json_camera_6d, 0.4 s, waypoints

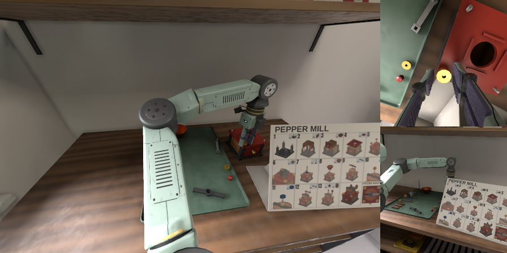R 248 65 576, 0 82 57, 84 -31 45, 33. Base. Camera 495, 0 -82 -57
{"arm": {"position": [0.248, 0.065, 0.576], "rotation": [-0.543, -0.476, 0.692, 0.840, -0.309, 0.446], "gripper": 0.033}, "base": [0.000, 0.000, 0.000]}

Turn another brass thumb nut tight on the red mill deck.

{"arm": {"position": [0.248, 0.065, 0.576], "rotation": [-0.997, -0.046, 0.068, 0.082, -0.566, 0.820], "gripper": 0.018}, "base": [0.000, 0.000, 0.000]}
